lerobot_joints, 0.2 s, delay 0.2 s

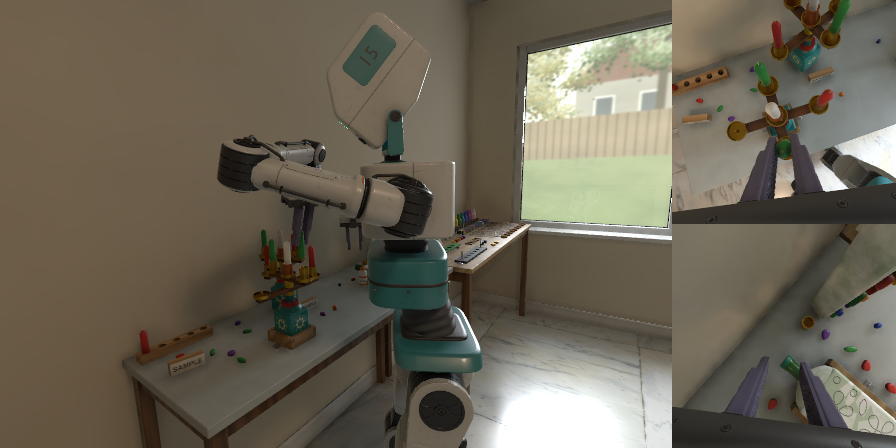R joints 110 106 -113 81 -109 79 -114, 256 -751 139, 1 -26 -96, -100 -4 0, 44. L joints 107 12 -80 116 95 -86 64, 339 -58 322, 23 -21 -95, -66 -75 1, 19. Torso joints 401. Base. Camera 73 907 528, 16 -97 -16, -99 -16 -4
{"right_j1.pos": 109.9, "right_j2.pos": 106.1, "right_j3.pos": -113.1, "right_j4.pos": 80.9, "right_j5.pos": -108.6, "right_j6.pos": 78.8, "right_j7.pos": -114.4, "right_grip.pos": 34, "left_j1.pos": 106.9, "left_j2.pos": 12.3, "left_j3.pos": -80.3, "left_j4.pos": 115.7, "left_j5.pos": 94.7, "left_j6.pos": -86.2, "left_j7.pos": 64.4, "left_grip.pos": 15, "t1.pos": 400.9, "forward.pos": 0.0, "left.pos": 0.0, "turn_left.pos": 0.0}

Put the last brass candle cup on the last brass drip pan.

{"right_j1.pos": 110.2, "right_j2.pos": 98.2, "right_j3.pos": -129.9, "right_j4.pos": 57.8, "right_j5.pos": -96.7, "right_j6.pos": 61.8, "right_j7.pos": -122.4, "right_grip.pos": 34, "left_j1.pos": 107.1, "left_j2.pos": 12.3, "left_j3.pos": -80.2, "left_j4.pos": 115.7, "left_j5.pos": 94.9, "left_j6.pos": -86.3, "left_j7.pos": 64.4, "left_grip.pos": 11, "t1.pos": 399.7, "forward.pos": 0.0, "left.pos": 0.0, "turn_left.pos": 0.0}
